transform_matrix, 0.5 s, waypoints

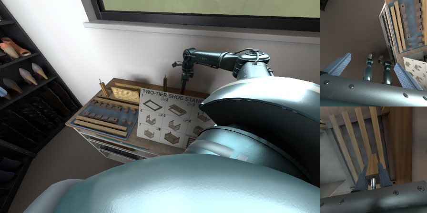R 433 -585 166, 0 0 -100, 54 -84 0, 23. L 526 169 436, 0 0 -100, 0 -100 0, 110. Base. Head -42 47. Camera 88 -53 609, 51 -46 -73, -67 -74 0
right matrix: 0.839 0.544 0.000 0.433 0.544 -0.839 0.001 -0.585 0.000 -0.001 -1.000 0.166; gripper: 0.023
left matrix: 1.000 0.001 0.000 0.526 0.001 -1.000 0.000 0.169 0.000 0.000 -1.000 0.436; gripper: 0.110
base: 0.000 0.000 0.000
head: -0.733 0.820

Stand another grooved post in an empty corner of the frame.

right matrix: 0.843 0.538 0.000 0.332 0.538 -0.843 0.001 -0.725 0.000 -0.001 -1.000 0.171; gripper: 0.000
left matrix: 1.000 0.000 0.000 0.526 0.000 -1.000 0.000 0.169 0.000 0.000 -1.000 0.436
